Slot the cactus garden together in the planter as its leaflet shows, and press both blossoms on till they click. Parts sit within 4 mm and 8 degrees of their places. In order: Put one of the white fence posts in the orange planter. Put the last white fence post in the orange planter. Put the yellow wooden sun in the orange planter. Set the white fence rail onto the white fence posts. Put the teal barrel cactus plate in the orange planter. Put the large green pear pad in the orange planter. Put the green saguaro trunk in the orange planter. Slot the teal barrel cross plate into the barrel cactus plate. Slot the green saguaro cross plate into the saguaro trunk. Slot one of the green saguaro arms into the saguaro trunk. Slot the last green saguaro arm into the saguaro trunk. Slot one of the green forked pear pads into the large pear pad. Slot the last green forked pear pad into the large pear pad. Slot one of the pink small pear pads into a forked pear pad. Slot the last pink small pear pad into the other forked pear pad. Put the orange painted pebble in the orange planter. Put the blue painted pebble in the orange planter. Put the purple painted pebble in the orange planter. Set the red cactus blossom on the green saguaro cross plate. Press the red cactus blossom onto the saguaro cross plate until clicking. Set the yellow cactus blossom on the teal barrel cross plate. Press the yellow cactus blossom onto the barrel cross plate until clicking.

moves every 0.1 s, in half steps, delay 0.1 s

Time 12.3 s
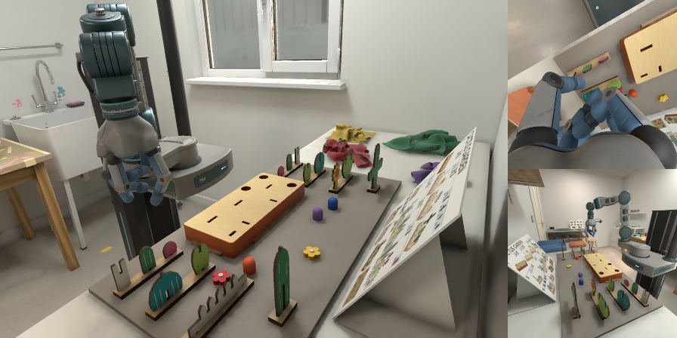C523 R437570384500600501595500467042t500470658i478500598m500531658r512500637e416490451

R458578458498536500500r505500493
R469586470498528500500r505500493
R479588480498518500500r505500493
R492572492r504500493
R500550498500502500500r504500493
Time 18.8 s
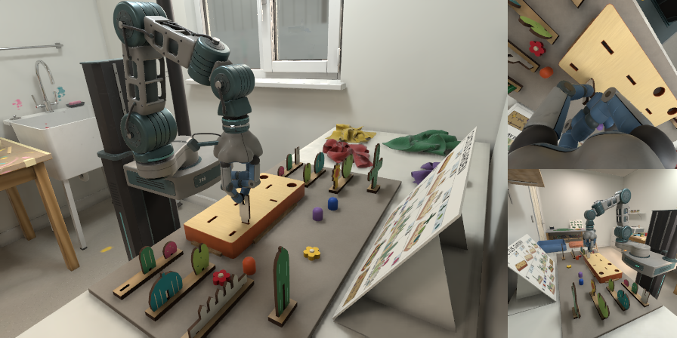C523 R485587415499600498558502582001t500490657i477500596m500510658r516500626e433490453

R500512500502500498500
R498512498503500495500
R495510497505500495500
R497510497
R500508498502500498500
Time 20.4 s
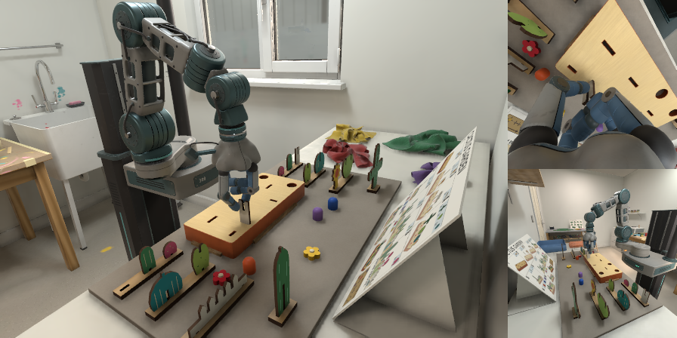C523 R485591414502600501558498582018t500481657i477500596m500518657r516500626e433490451

hold
hold
hold
hold
R500480498
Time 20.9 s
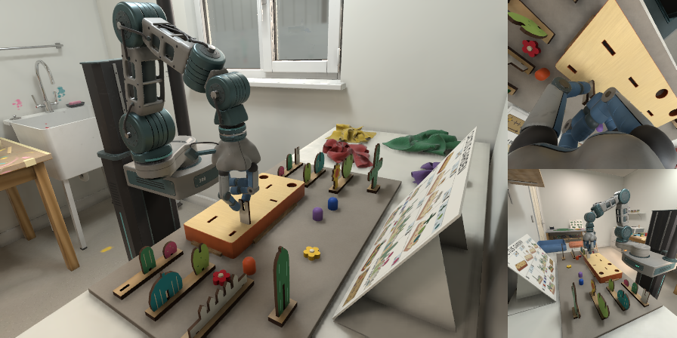C523 R485591414502600501558498582016t500482657i477500596m500518658r516500626e433490451

R500460500
R504458507
R508470519500502502500
R520482543500508502500
R532488567500516500500
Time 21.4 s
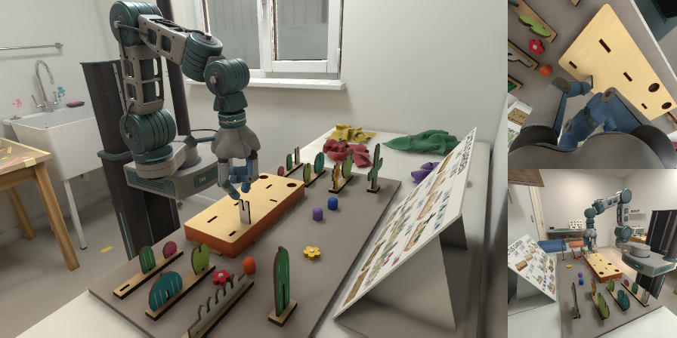C523 R486583416502600501558498581016t500482657i477500596m500518658r516500626e430490454

R537492582500526500500e497498513
R538496584502532502500
R535498582502536502500
R537500582502538500500
R538500584500538500500
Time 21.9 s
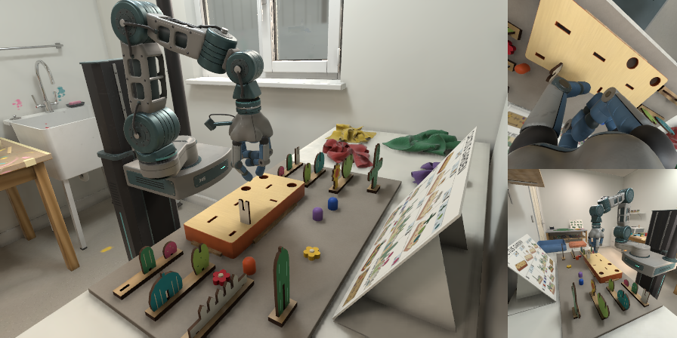C523 R495581436501600501576498565016t500482657i477500596m500518658r516500626e431489458

R535500582500538500500
R537502582502538500500
R537504582502538500500
R535504582502536502500
R535504582500536502500
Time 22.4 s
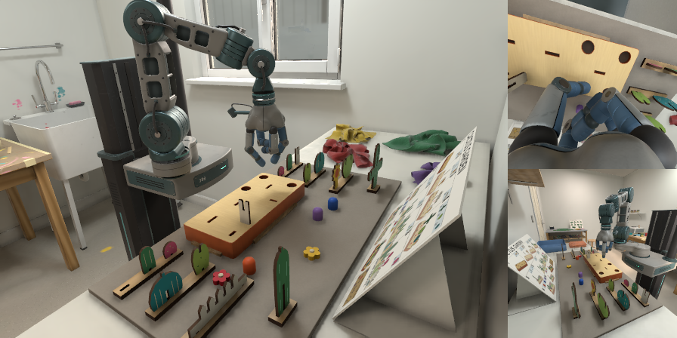C523 R505582458502600500594498535016t500482657i477500596m500518658r516500626e437489460

R537504582500538500500
R537504582502538500500
R537506580502538500500
R537506580500538500500
R537508582500538500500
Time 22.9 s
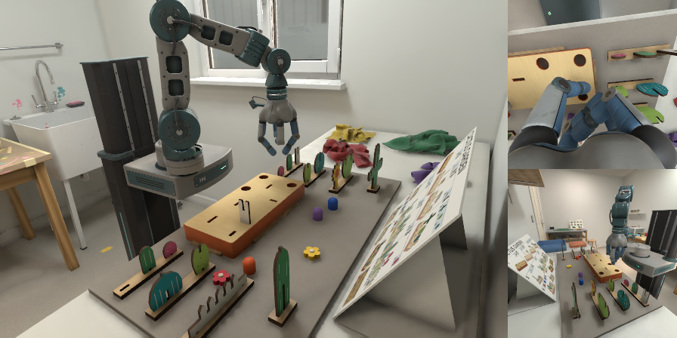C523 R514583480501600500600499502016t500482657i477500596m500518658r516500626e449489464

R535508582502538500500
R535510580502538500500
R537510580500538500500
R537512582500536500500
R537516582502536500500
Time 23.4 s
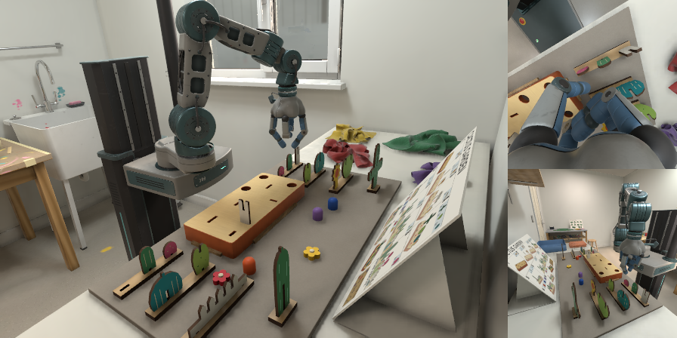C523 R524585501500600500595500467016t500482657i477500596m500518658r516500626e465490473

R535520582502534500500e556520547
R535526580500530500500
R527532564500520500500
R520536543502510500500
R509538521
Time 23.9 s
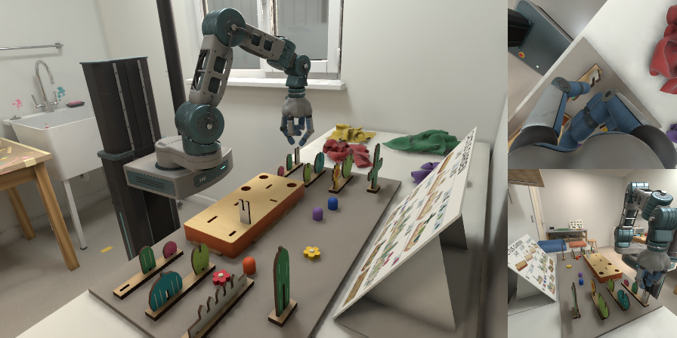C523 R533591522499600499582500443016t500482657i477500596m500518658r516500626e480495486

R503534505
R500522500
hold
hold
hold
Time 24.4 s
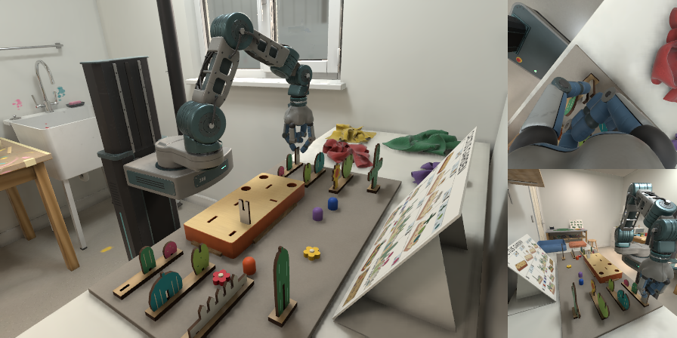C523 R534598525499600500581501442016t500482657i477500596m500518658r516500626e483497489

R498500502500500498500
R497500503
hold
hold
hold
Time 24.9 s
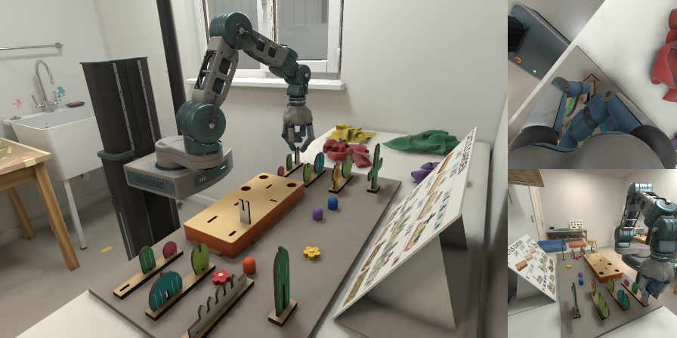C523 R534598525500600500581500442016t500482657i477500596m500518658r516500626e483497489

Rt500508500m500494500
hold
hold
Rm500495500
Rt500502500m500495500
Rm500494499
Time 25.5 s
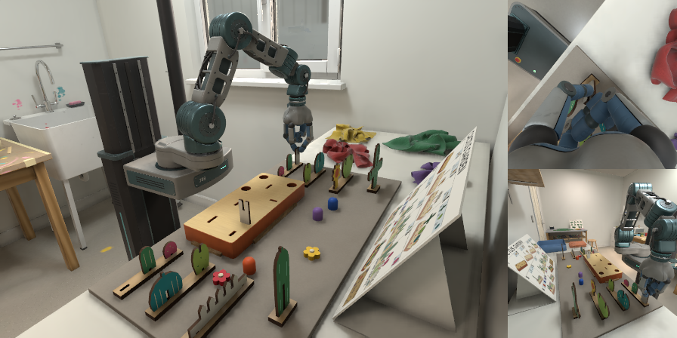C523 R534598525500600500581500442004t500489658i477500596m500513658r516500626e483497489

Rt500504499m500492498
Rt500505498m500491496
R500500500t500506497m500491495
Rt500507496m500493496
hold
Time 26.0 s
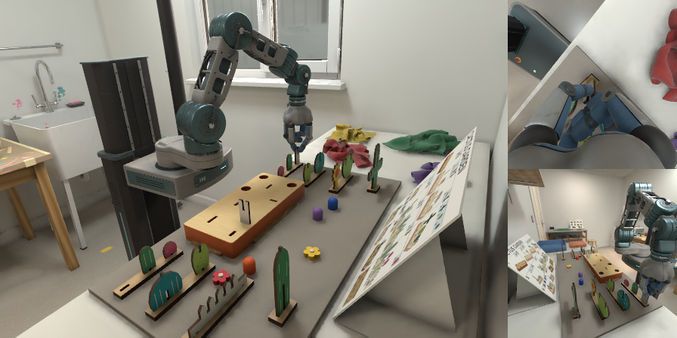C523 R534598525500600500581500442001t500490658i477500596m500510659r516500626e483497489

hold
R500484500
R500464500
R498444498
R496430493500496500500
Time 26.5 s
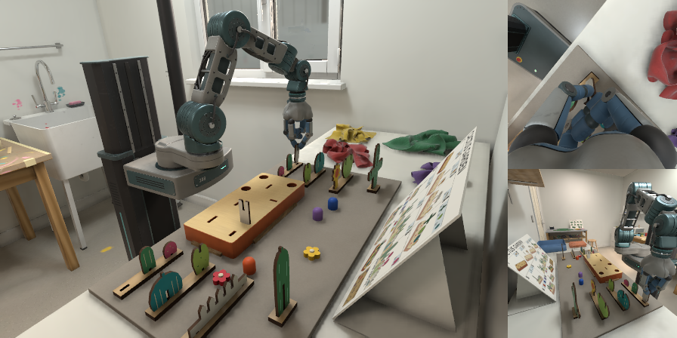C523 R534593525501600500581500442001t500491658i477500596m500511659r516500626e481496488

R492430473500486500500
R485438454500478500500
R480452441500470502500
R477462437498466502500
R477472435498464502500
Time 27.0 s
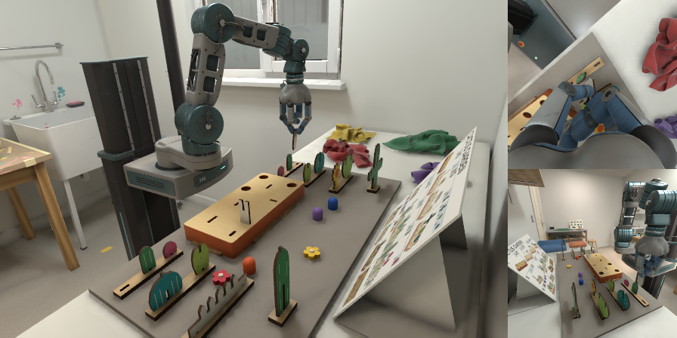C523 R530577515500600501591500458001t500491658i477500596m500511659r516500626e472492480

R477478435500462500500
R477482434500462500500
R477484434498462500500
R476488432498464502500
R476492432498464502500
